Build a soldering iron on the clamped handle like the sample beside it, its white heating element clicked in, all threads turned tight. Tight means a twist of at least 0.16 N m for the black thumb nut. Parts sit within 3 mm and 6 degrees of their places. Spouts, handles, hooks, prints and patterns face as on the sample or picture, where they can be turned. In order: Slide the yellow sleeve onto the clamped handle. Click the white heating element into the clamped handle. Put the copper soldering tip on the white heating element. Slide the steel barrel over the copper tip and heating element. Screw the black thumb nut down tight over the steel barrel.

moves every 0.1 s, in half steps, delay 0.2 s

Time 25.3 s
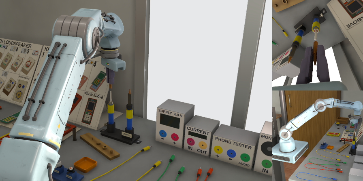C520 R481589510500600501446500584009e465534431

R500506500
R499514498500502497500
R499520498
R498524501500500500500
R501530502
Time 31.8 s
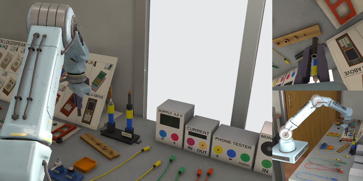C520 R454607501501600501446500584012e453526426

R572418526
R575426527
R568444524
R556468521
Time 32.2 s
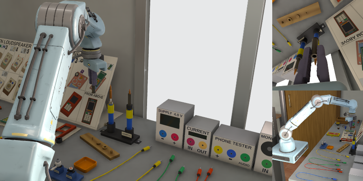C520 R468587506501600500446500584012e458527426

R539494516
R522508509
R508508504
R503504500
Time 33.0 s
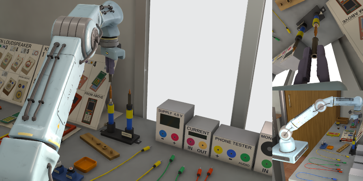C520 R481579510501600500446500584012e464534431

R500526500
R500526500
R500526500
R500526500
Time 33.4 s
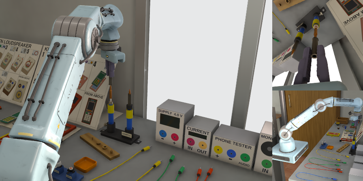C520 R481583510501600500446500584012e464534431

R499532498
R500538500
R500544500
R500546500
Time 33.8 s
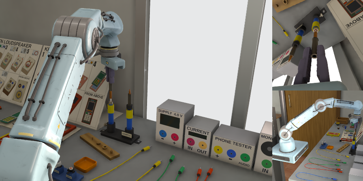C520 R481589510501600500446500584012e465534431

R500538500
R500524500
R500510500
hold
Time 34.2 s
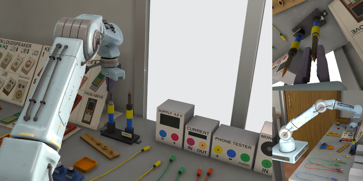C520 R481599511501600500446500584012e465536432

hold
R500502500500500500511
hold
hold
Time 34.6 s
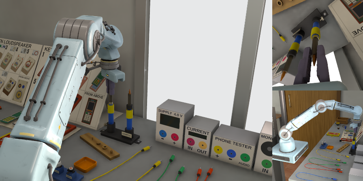C520 R481600511501600500446500584012e465536432

hold
hold
hold
R493496500
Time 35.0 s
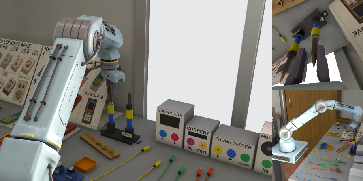C520 R481600511501600500446500584023e465536432

R484492499
R476488491
R470490483
R467496482500506503500
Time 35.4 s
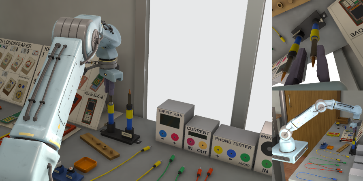C520 R479599510501600500446500584023e464535432

R464504485496516505503
R456514485496530508500
R450520483496544511503
R443530480494556515500e490490493
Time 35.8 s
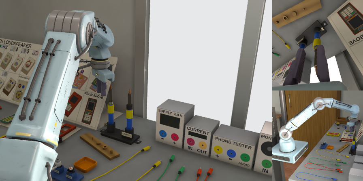C520 R471599507498600499454500589026e461531429

R440538480495562516500
R438544481497566520500
R437546479500568520505
R442552479503568518500
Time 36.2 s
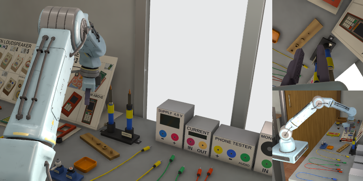C520 R459606503486599500495500600028e458528427

R443554477505568516500
R446556478506564515500
R453558480508556514503
R464558485507542510500
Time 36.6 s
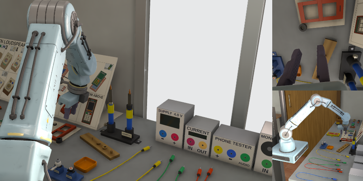C520 R446618498476596513545499589033e453525424

R473554488505530506500
R482542493502514503500
R490528497501504502500
R497516500
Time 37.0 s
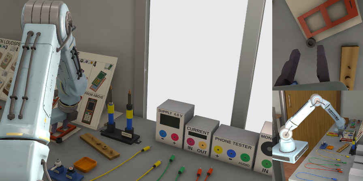C520 R438630495475594524569500573036e450525425

hold
hold
hold
R500506500500498500500
R500514500502498499500
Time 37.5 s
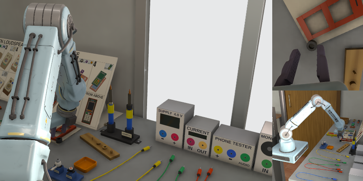C520 R438633495475593525569499572036e450527426

R499524498
R498530497
R498526497500498500500
R498518497
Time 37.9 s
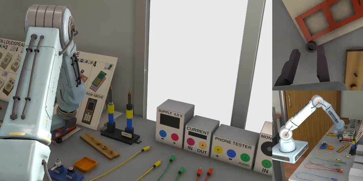C520 R437636495475593525568499573036e451528428

hold
hold
hold
R500500500500500500481
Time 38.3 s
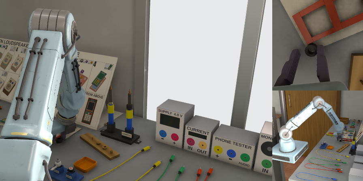C520 R437640494475593525568499574036e452530429

hold
hold
hold
hold
hold
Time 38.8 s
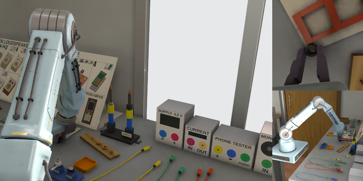C520 R437640494475593525568499574023e452530429

hold
R500500500500500500490
hold
hold
hold
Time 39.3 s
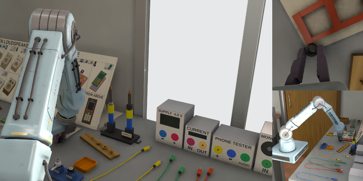C520 R437640494475593525568499574022e452530429

hold
R500488500
R500474500
R504452502
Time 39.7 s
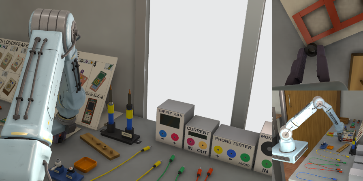C520 R437640494475593525568499574022e452530429

R512432506500498500500
R526412511500492500500
R538406517500488500500
R551406522500484500500
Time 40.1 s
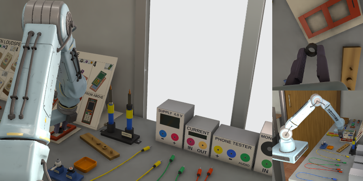C520 R439627495474593525567499575022e450525425

R561410525500478500500
R568416527500476500500
R570422530500474500500
R576426531500472500500
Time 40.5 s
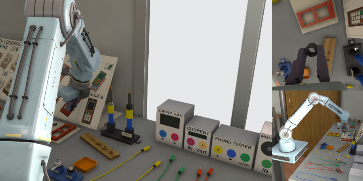C520 R450607500471593521556499583022e454520419

R581434532498472501500
R582442533498470501500
R581450535500470500500
R569468529500474500500
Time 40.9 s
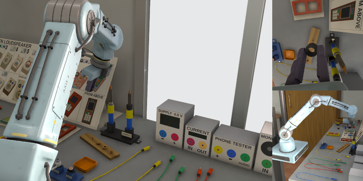C520 R467591506468594514537499593022e464523421

R554486522500482500500
R535502516500490500500
R519510508500494500500
R507510502
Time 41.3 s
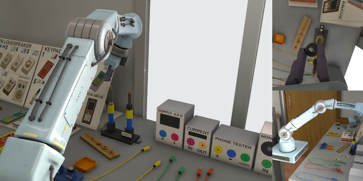C520 R481585511466594508521500598022e473535429

hold
hold
hold
R500510500
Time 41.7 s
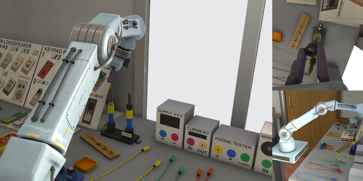C520 R482586512466594507519500598022e475538431

R501522502503500500500
R501528502
R500528500
R500530500
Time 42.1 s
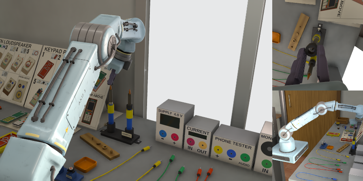C520 R483590512466594508519499598022e475538431

R500530500
R500526500
R500522500
R500512500
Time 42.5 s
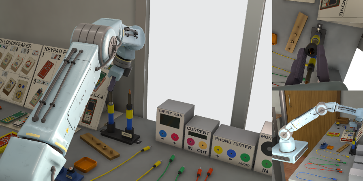C520 R483596512466594508519498598022e475539431

hold
hold
R500512500
R500524500
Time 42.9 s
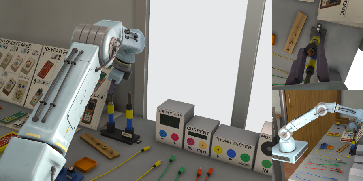C520 R483598512466594508519498598022e476539431

R500532500
R500532500
R499530498
R500524500
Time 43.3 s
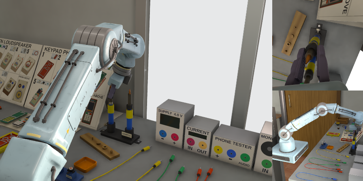C520 R483603512466594508519498598022e476540432

R500512500
hold
hold
R502504499497530500500e498482487
R503504498497562500500
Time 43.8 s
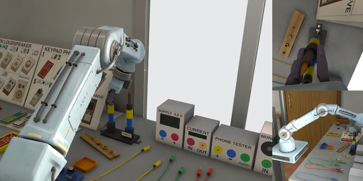C520 R483607512466594508519498598022e476541433

R505504496498584501500
R505506494498596501500
R504506492498602501500
R503506490496600501500
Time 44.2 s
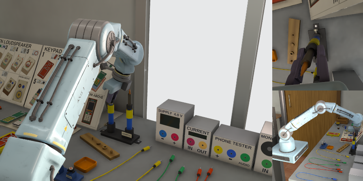C520 R484607512471593521555499583022e473534428

R501506492497594502500
R498506491498594501500
R498506491498592501500
R497506492498590501500
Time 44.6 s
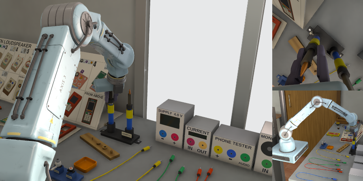C520 R485607510492593535597499524022e459526425

R497506492500592500500
R495506494500584500500
R496508495500564500500
R499508496500548500500
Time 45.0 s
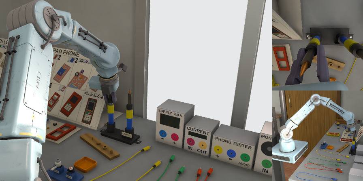C520 R485607509516593533590500457022e440527427

R500508497500542500500
R500508497499542498500
R502508496499542498500
R503506498499542498500
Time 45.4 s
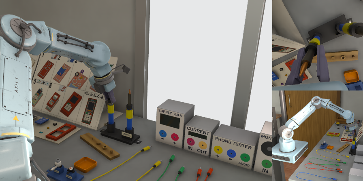C520 R484607508527593525566501425022e422538432

R503506498499540498500
R503506498499542496500
R504506499499538496500
R504506499
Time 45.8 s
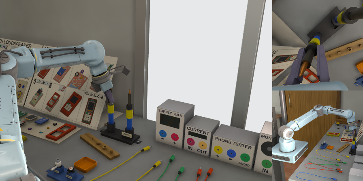C520 R483607507532593516541501409022e409563440

hold
R506506501499502498500
hold
hold
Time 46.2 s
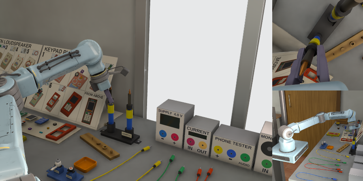C520 R482607507535593511526501403022e409580445

R505504496497500500510e501518502
R504504495497496500509e504520505
R505502496498468501500e493510498
R506498501498436501500
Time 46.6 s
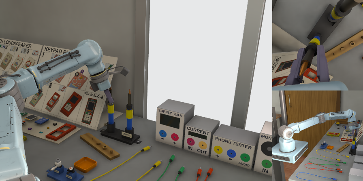C520 R482607507535593510526500403025e409581445

R508498504500420500500
R506500508500414500500e502432486
R506500508500412500500e520426490
R506500511500410503500e537428492
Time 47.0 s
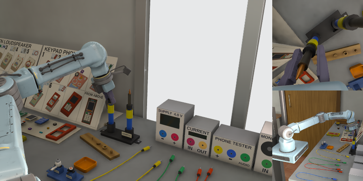C520 R484607507529593522561500421031e408578444

R503500510498410501500e549432496
R503500510500408500500e559434496
R500500510500406500500e570440497
R498500511498400501500e582450499
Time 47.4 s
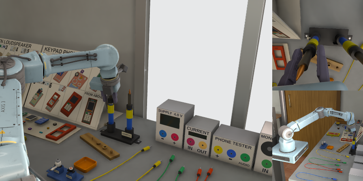C520 R485607509509594534597500477031e415562442

R494500512498396501500e591462502
R494500512501392502500e595476504
R492498509501388502500e596492505
R490498507501386502500e593508508
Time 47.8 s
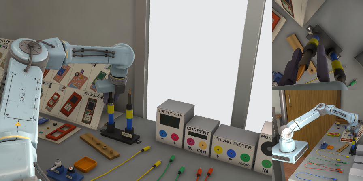C520 R484608511483594530587499549031e432551442

R489500506501386502500
R490502503500392500500
R492500499502408499500
R493500498503432500485
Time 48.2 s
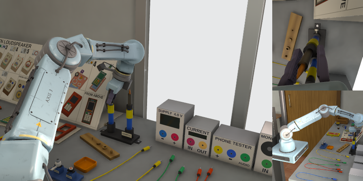C520 R482607513466594507520499598031e452552444

R496500495500466500500
R502502496500506500500
R503502498500546500500
R504502499497578500500e453468490
